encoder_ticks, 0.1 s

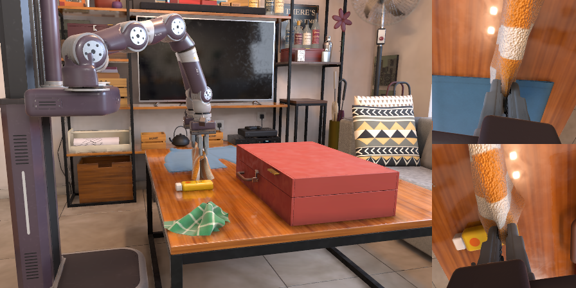R joints -29 70 -7 93 -1 23 -59, 462 33 132, 3 1 -100, 100 -2 3, 10. L joints 2 60 4 102 0 13 -93, 463 200 131, 2 0 -100, -100 1 -2, 9. Torso joints 620. Base. Camera 168 -1345 423, 24 95 -18, 97 -24 0
1717,2844,1965,3102,2034,2309,1380,10,2066,2729,2096,3203,2052,2197,993,9,620,0,0,2048

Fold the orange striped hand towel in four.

1703,2838,1984,3133,1975,2243,1450,6,2067,2726,2118,3229,2064,2129,980,5,620,0,0,2048
